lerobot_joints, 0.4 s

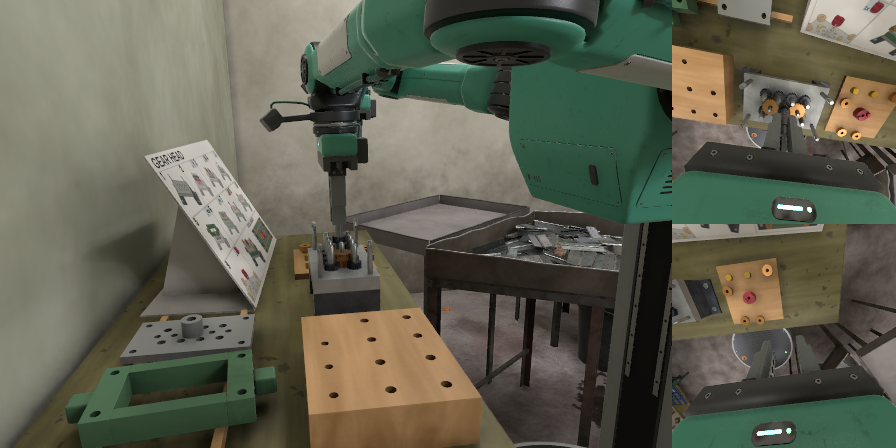R joints 108 67 -95 131 -77 94 -116, 420 -289 1048, 1 1 -100, 0 -100 -1, 36. L joints 98 20 -95 105 -83 86 -99, 507 -1 989, 0 0 -100, -6 -100 0, 10. Torso joints 610. Camera 617 655 1141, -15 -96 -24, -99 17 -4
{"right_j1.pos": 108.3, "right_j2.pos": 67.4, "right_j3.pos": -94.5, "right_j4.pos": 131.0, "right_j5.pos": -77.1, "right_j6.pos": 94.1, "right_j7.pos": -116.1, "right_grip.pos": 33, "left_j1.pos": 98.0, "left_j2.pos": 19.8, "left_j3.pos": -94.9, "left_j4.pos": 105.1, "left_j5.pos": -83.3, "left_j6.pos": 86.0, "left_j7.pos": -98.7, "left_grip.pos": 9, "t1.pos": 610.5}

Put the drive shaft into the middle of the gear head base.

{"right_j1.pos": 108.3, "right_j2.pos": 67.4, "right_j3.pos": -94.5, "right_j4.pos": 131.0, "right_j5.pos": -77.1, "right_j6.pos": 94.1, "right_j7.pos": -116.1, "right_grip.pos": 33, "left_j1.pos": 97.6, "left_j2.pos": 19.9, "left_j3.pos": -95.2, "left_j4.pos": 105.3, "left_j5.pos": -83.9, "left_j6.pos": 85.6, "left_j7.pos": -98.6, "left_grip.pos": 0, "t1.pos": 610.5}
